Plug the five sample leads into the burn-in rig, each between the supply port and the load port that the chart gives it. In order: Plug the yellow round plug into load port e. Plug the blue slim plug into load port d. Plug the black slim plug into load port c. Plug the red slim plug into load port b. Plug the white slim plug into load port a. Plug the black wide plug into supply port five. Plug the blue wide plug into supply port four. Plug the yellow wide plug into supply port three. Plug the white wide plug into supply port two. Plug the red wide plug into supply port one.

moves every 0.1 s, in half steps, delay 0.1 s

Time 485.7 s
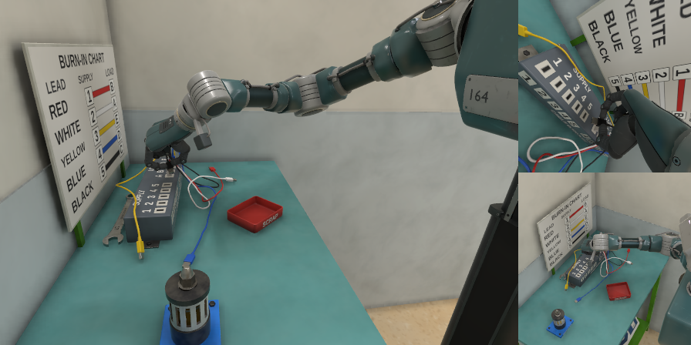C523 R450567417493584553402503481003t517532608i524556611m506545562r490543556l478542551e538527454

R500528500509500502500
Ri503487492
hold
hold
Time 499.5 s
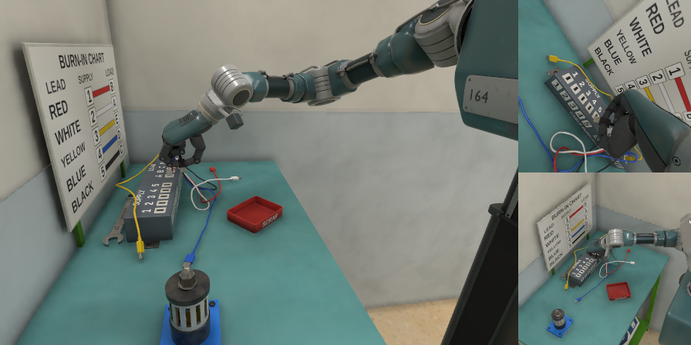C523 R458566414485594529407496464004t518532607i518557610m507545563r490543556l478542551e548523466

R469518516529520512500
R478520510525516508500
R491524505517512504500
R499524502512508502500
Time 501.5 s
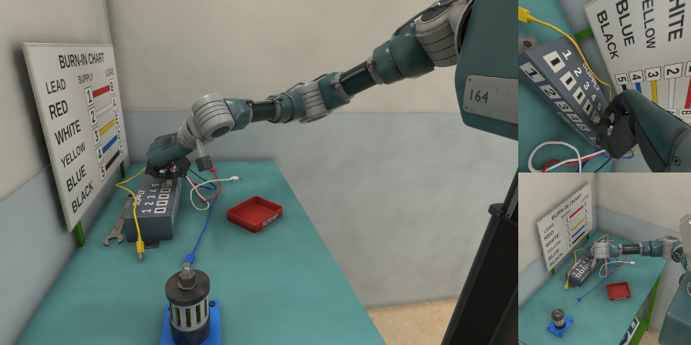C523 R450575417488584553402497482004t518533607i518557610m507545563r490543556l478542551e540531453

R501494498
R501492498504500501500
R500490497512500502500
R501494493522500502500
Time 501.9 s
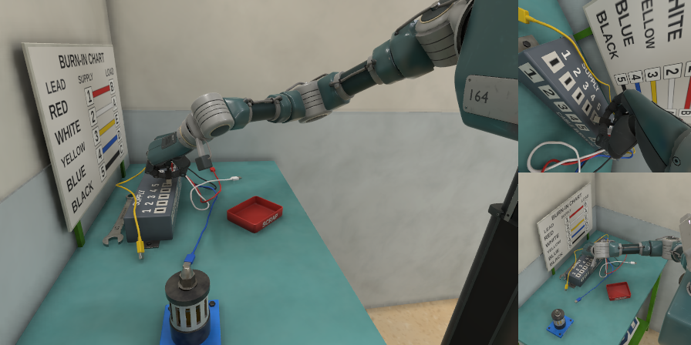C523 R449574418488584553402497482004t518532607i518557610m507545563r490543556l478542551e540531453

R499496492527500505500
R498498490530500504500e481502476
R499498492530500504500
R499500492529500506500
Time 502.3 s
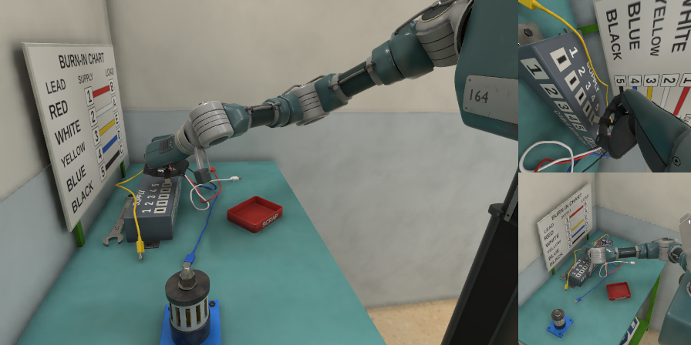C523 R449573417486573567402498481004t518532607i518557610m507545563r490543556l478542551e537532449

R502502491527500505500
R502502494520500504500
R503500497512500502500
R503500497
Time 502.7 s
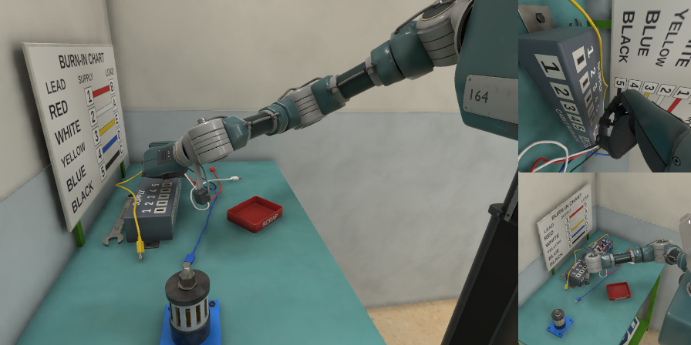C523 R448573416483558580402498481004t518532607i518557610m507545563r490543556l478542551e534534444

R503498497503500500500
hold
hold
R503500500
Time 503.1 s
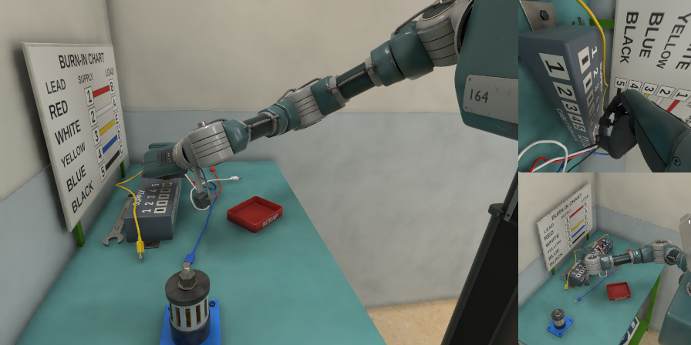C523 R448573416484556581402499481004t518532607i518557610m507545563r490543556l478542551e534534444

hold
hold
R501500498
R501502498
R501504498
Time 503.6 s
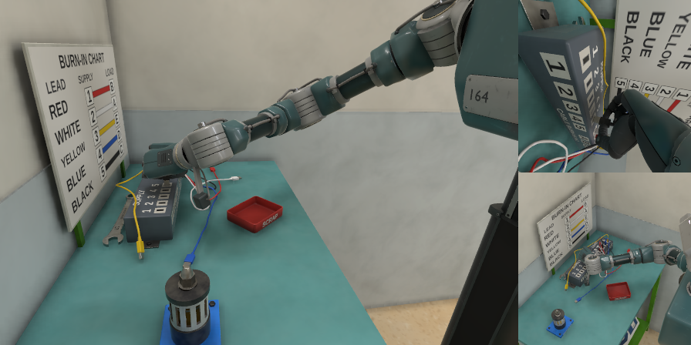C523 R448573416484557581402499481004t518532607i518557610m507545563r490543556l478542551e534534444

hold
R504504498
hold
hold
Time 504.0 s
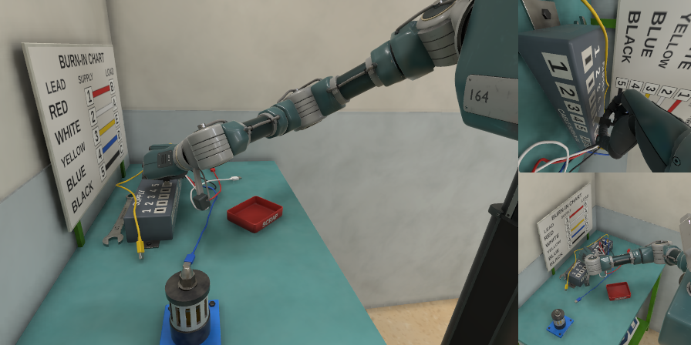C523 R448574416484557581402499481004t518533607i518557610m507545563r490543556l478542551e534534444

hold
R503502497t502520488i505479484
R503506497i505478484
R504508498
R504508498
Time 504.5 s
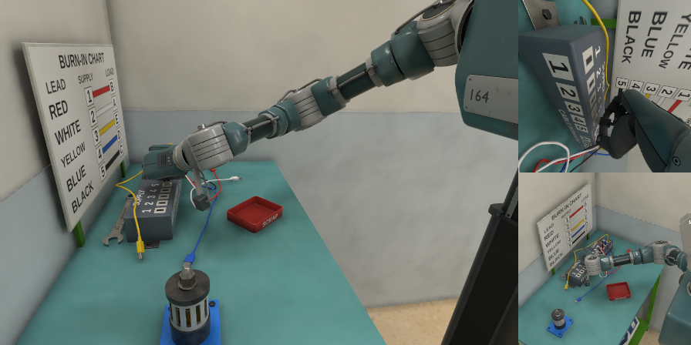C523 R448574416484557581402498481003t516533607i518557610m507545563r490543556l478542551e534534443

R504510498t504520488
R504512498
hold
hold
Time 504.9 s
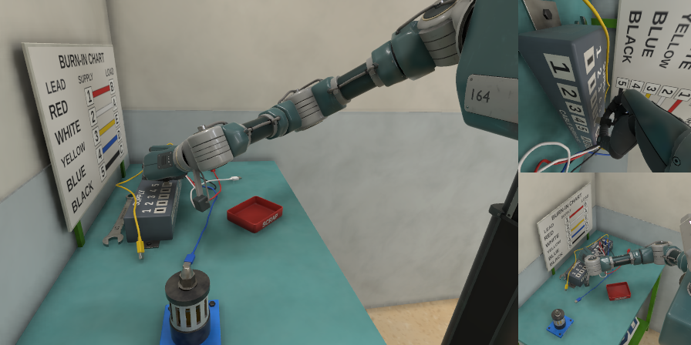C523 R448574416484557581402498481003t516533607i518557610m507545563r490543556l478542551e534534443

hold
R507512498t505521487i506477482
hold
R507514498
R507514498
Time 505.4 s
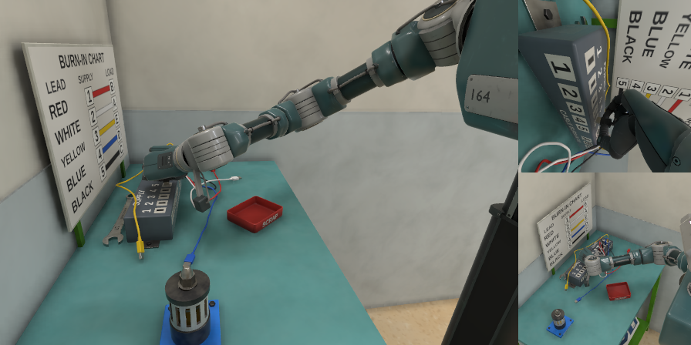C523 R448574416484557581402498481003t516533607i518557610m507545563r490543556l478542551e534535443

R507516498
hold
hold
R507514498
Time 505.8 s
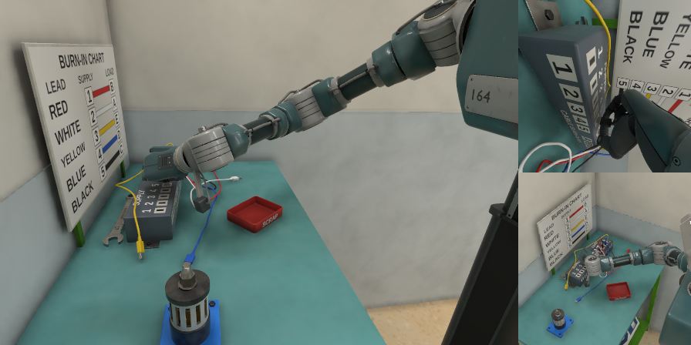C523 R448575416483557581402498481003t516533606i518558610m507545563r490543556l478542551e534535443

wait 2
R507516498
R508518499
R508520499
hold
R506522499
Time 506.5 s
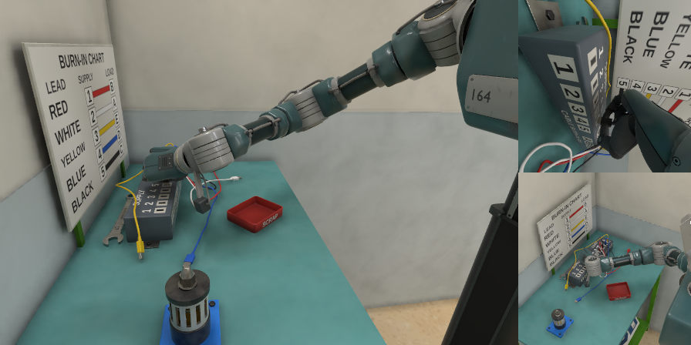C523 R449575416483557581402497481003t515534606i518558610m507545563r490543556l478542551e534535443

R506524499
R508524499
R508524499
R508524499
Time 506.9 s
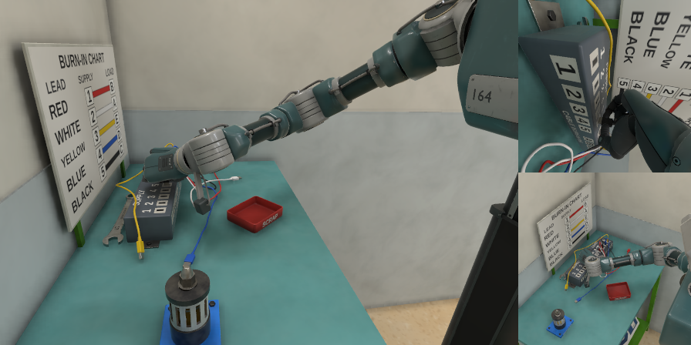C523 R449576416483557581402497481003t514534606i518558610m507545563r490543556l478542551e534535443

hold
hold
R507520501
hold
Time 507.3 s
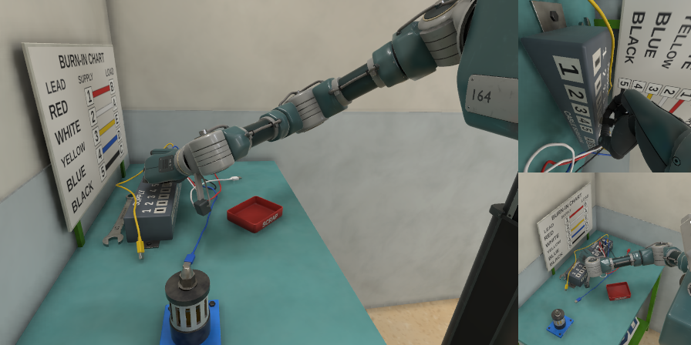C523 R449576416483557581402497481003t514534606i518558610m507545563r490543556l478542551e535535443

hold
R507512501t503511495i503486493
R507506501t499500500i500499500
Rt500499500i500501500
R506502502t500498500
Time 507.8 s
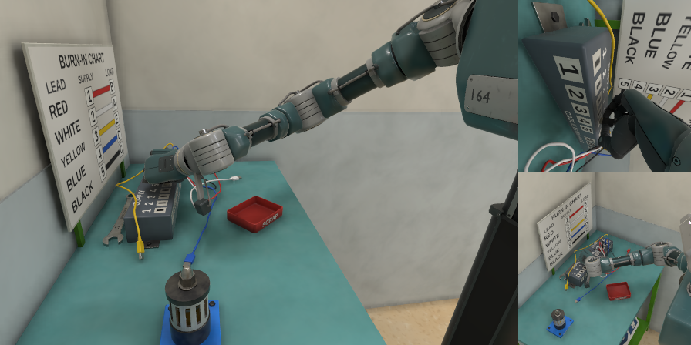C523 R449577416484557581402498481004t513534606i518560611m507545563r490543556l478542551e535535443

R504494501500500500500t501497500i500501499
R504484498t500496500i500501499
R503470497t501494501i499506499m500499504r500498504l500499503
R501462496t502497501i499506498m500498507
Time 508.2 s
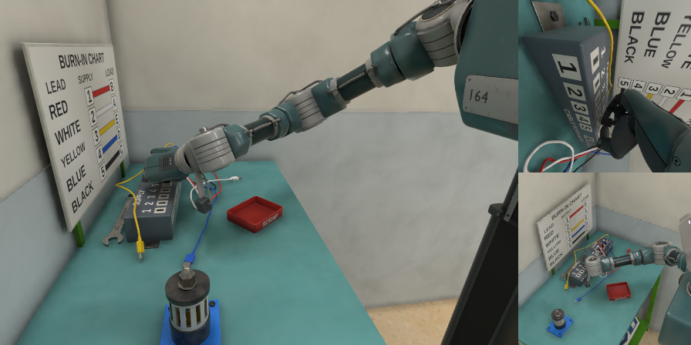C523 R449575416484557580402499481008t514530606i518562610m507545563r490543556l478542551e535535444

R501472498t503500500i500503498m500498507r500498507l501498506
Rt502502500i500499499m499500506r500500504l500499503
Rt502502500m499500505r500500504l500500503
Rr500500502l500500502
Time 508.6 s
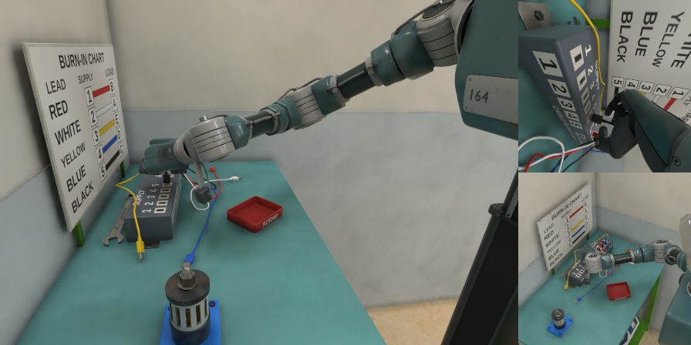C523 R449570416484557581402498481011t516529606i517565608m506543571r490541563l478540556e534533444

R503498497t501502500i500497500m500500502r500499503l501499503
R505498497t501504500i501495500
Rt500504500i501495500
Ri501495500
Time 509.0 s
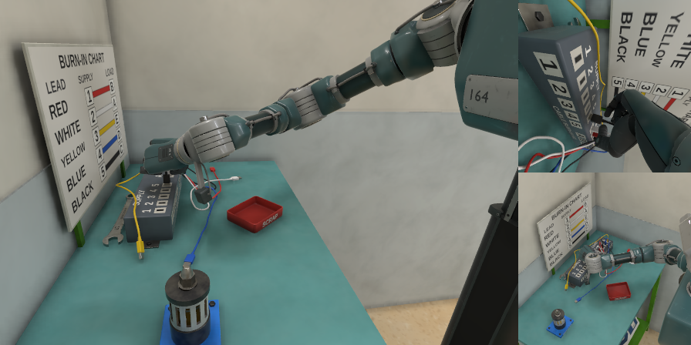C523 R449570416484557581402498481006t518532607i518562608m506543574r490540566l479539559e534534444

R504500498t500502500i501495500
R504502498t500502500i500499500
R503504500t500502500
R500504500t500502498i500495497m500500499r500500499l500500499
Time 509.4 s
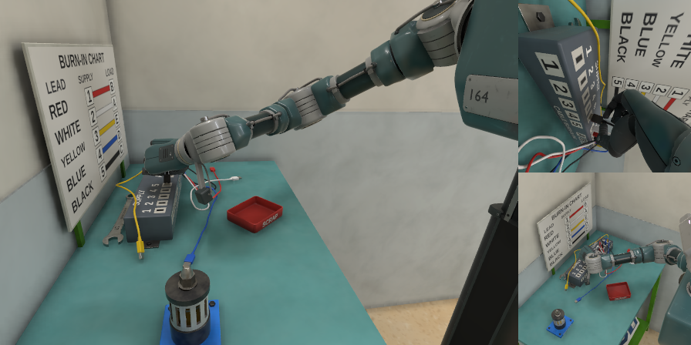C523 R450571416484557581402498481002t517534607i519559609m506543574r490540566l479539560e534534445

R500506500t501506495i502490494m500500497r500500497l500500498
R501506498t502509494i503487493l501500497
R504508498t502512493m500500497r500500497
R504512498t502511494m500500497r500500497l501501497e499498502
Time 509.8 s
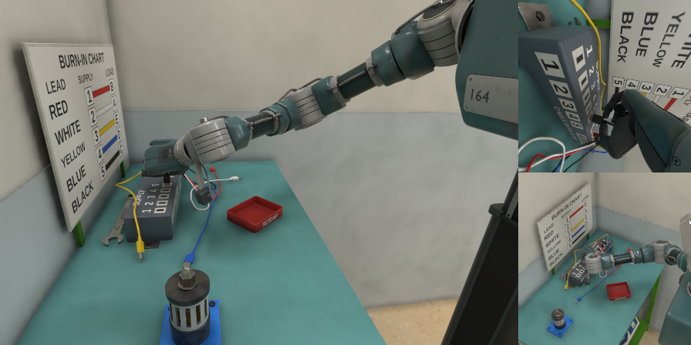C523 R449571416483557580402498481003t517533606i522559608m506543571r490540563l479539557e534534444

R506514499m500500497r500500497
R507514501i497486492m500500497r500500497l500500498
R507514501m500500497r500500497l500500498
R507516501
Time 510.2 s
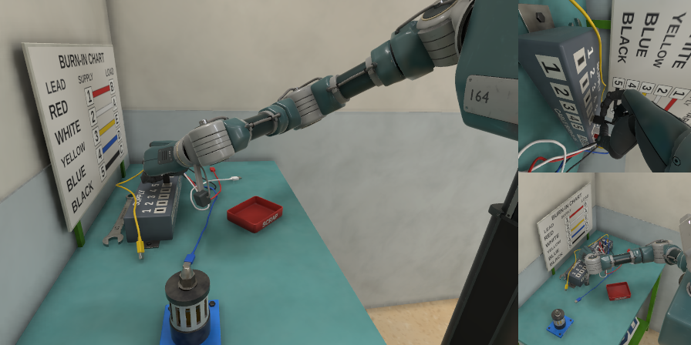C523 R449572416483557580402497481003t516534606i528559609m506543567r490540560l479539554e534533444

R510518501t504511495i492485490m500500497r500501498l500501498
R510518501
R507514504
Rt504511494i499486492m500501498r499501499l500501499
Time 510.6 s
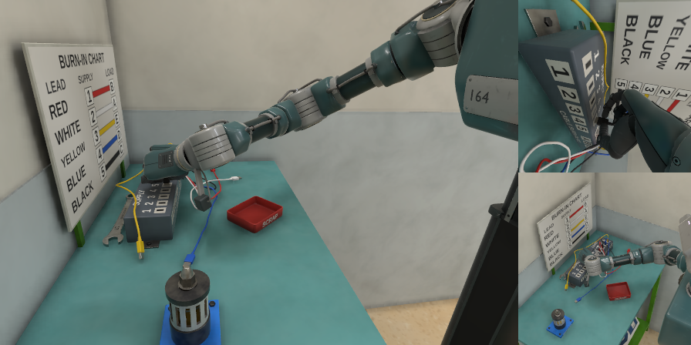C523 R449574415483557580402498481002t517534606i521559609m506543564r490541557l479540552e534534444

hold
R505500507
R504492508m500501500r500501499l500501499
R502488507
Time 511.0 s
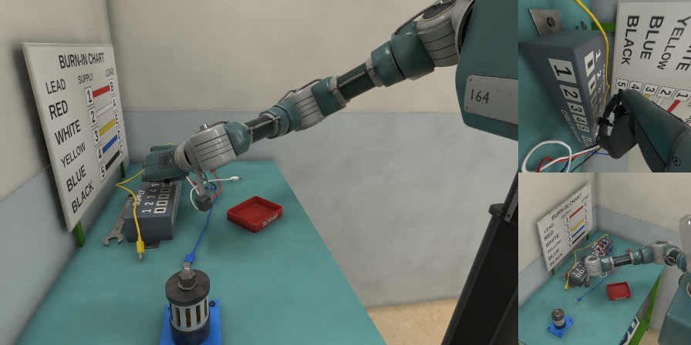C523 R449574415483557580402498481003t518533606i520559608m506544563r490542557l478541551e534534444

R502486507
hold
hold
hold
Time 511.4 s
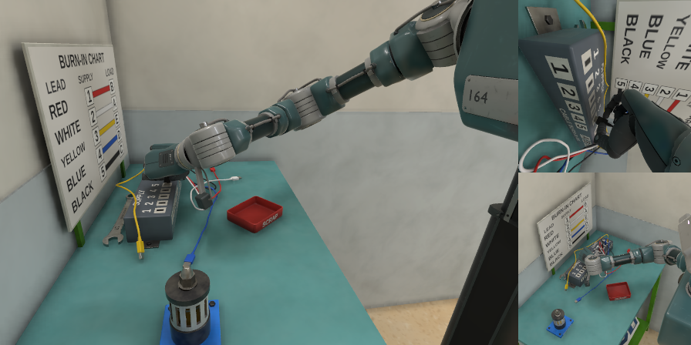C523 R449573415483557580402499481004t521533607i519559608m506545563r490542556l478542551e534534444

R504498498500500500500
hold
hold
hold
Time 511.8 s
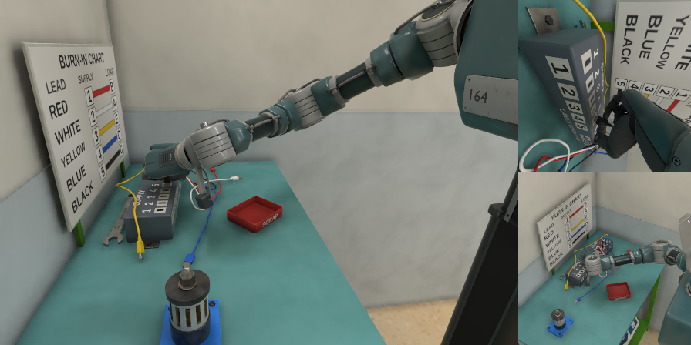C523 R449573415483557580402499481004t521533607i519559608m506545563r490542556l478542551e534534444

R503496503t500508496i501492496
R502494504t500501499i500499499
R502492504502502501500t500499500i500501500
R502492504t500498500i500502500
Rt500497500i500503500
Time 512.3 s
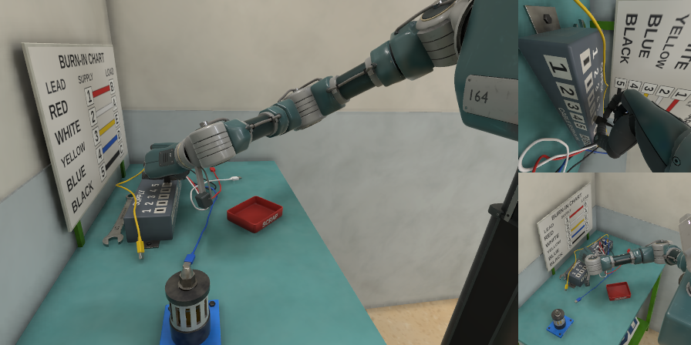C523 R449572415484557581402498481005t521532607i519559608m506545563r490542556l478542551e534534444

Rt500497500i500503500
Rt500497500i500503500
Rt498499500i499503500m500499504r500500503l500498503
Rt497500500m500498507r500499504
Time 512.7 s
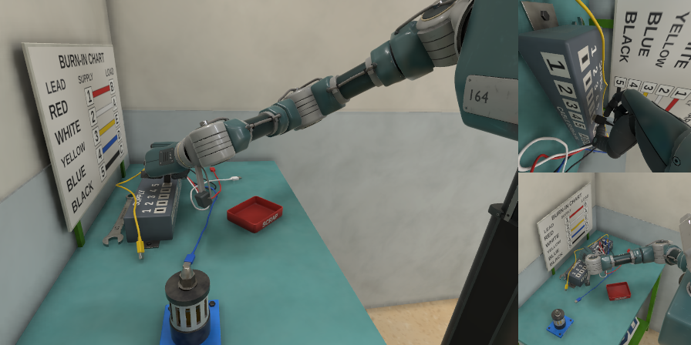C523 R449572416484557581402498481011t521529607i519563608m506545563r490542556l478542551e534534444

Rt497501500m500498507r500498507l501498506
R503496497m500500506l501500504
R501492498i499500500m500500505r500500504l501500502
R500490500r500500502l500500502
